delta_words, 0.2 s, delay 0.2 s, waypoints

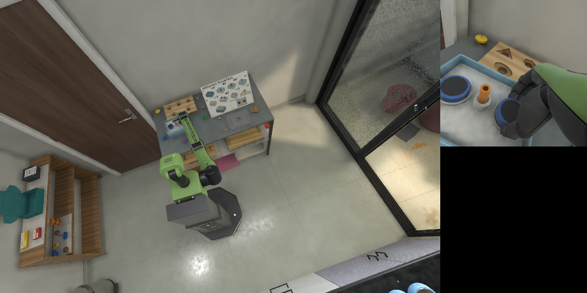R -591 1506 981, -19 98 -7, -34 0 94, 43, tips 15 15 125, 23 73 125, 6 73 125, -10 44 56. Base. Camera 2447, -14 90 42, 99 16 0

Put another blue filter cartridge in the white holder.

R down 5 cw 1 close 14t502524496i499489498m500489497r500500500 B500500500
